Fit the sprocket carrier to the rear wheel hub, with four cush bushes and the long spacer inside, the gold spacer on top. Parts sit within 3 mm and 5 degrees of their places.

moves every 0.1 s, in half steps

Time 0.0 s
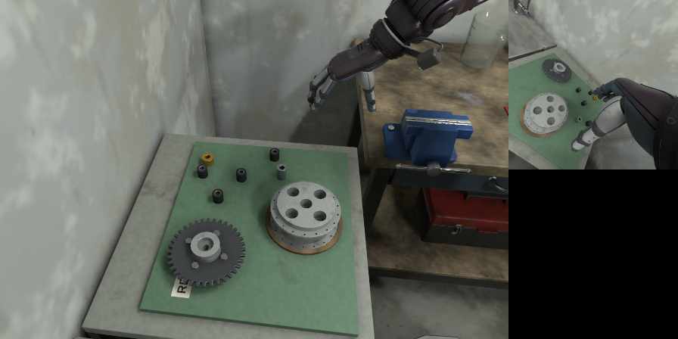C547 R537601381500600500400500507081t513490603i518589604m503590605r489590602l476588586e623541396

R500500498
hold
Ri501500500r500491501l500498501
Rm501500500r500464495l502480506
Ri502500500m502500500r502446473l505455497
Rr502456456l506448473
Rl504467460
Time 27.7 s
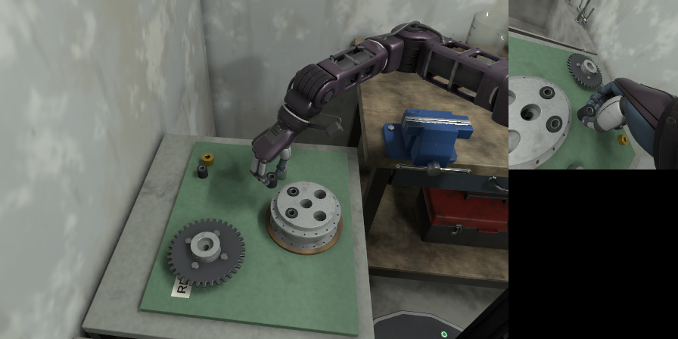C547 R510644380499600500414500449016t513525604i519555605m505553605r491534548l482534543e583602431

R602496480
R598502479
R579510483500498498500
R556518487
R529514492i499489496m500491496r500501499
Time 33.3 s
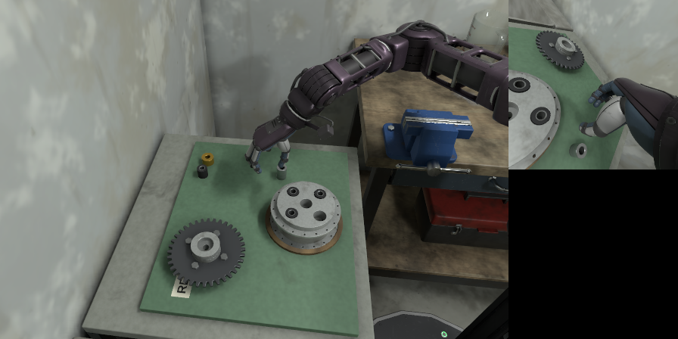C547 R506647390501600500402501482037t513514604i520564605m505565605r492533556l482533550e583603431

R402516535502534502500
R402518535502532502500
R402522535502532502500
R406524536502532502500
R411528532502532502500
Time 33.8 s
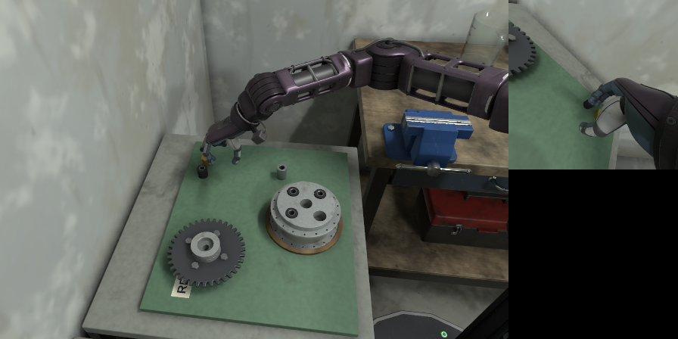C547 R478653401501600500401501514037t513514604i520564605m505565605r492533556l482533550e566606419

R428530526502526502500
R449528519502518502500
R474518511
hold
hold
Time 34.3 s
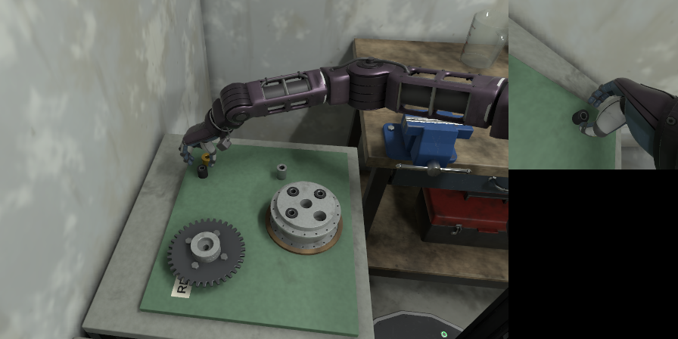C547 R467658405500600500404500527037t513514604i520564605m505565605r492533556l482533550e556609407

hold
R502512498t500504500i500495500m500495500
R502526500
R502528500t500504500m500495500
R502522498t500504500i500495500m500495500
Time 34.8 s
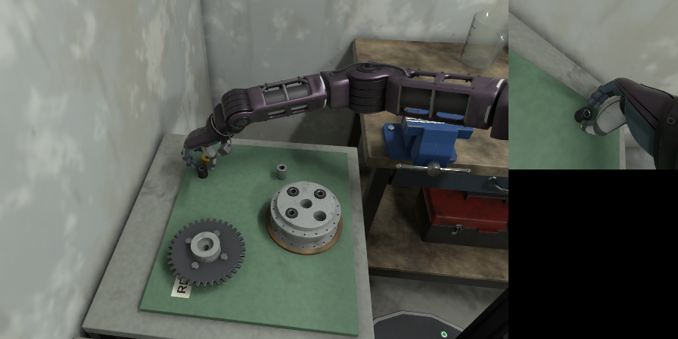C547 R467662405500600500404500527030t513517604i520560605m505560605r492533556l482533550e556611407

R503512496t500504500m500495500
Rt500504500i500496500m500495500
Rt500504500i500495500m500495500
R502498498t500504500i500495500m500495500
Rt500501500i500499500m500499500
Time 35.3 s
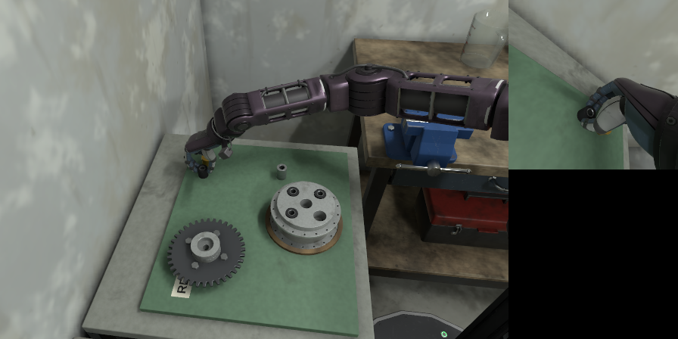C547 R467664405500600500404500527020t513521605i520554606m505553606r492533556l482533550e556612406

Rt501510498i499497499m500497499r500501499l500500499
Rt501518494i499494497m500494496r500500497l500500498
Rt502523492i499490496m499490495
Rl500500498
R505494497i498489497m499488496r500500498l501500498
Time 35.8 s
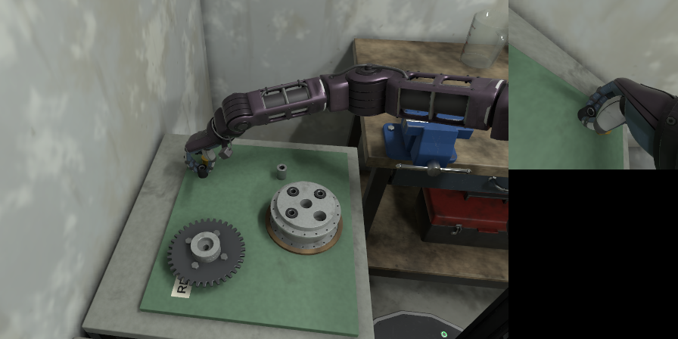C547 R467664405500600500404500527017t513524604i520553605m505554605r492533553l482533548e556612406

R518478486500494500500r500500498e515484524
R538460473500486500500r500500498l500500498
R562452458500476500500
R578454446500470500500m500489495r500500498l500500498
R587456439500466500500
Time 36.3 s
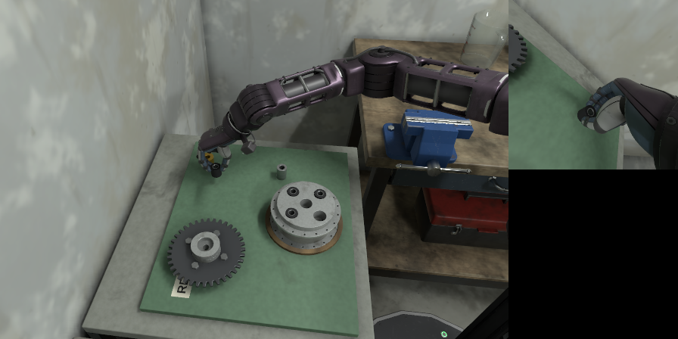C547 R478656398499600501401499512017t513524604i520553605m505553605r492533550l482533545e565607418

R589462438500464498500
R592464436498464498500r500501498l500501499
R592466434498462498500e544478534
R592470434498462500500
R592472436500464500500
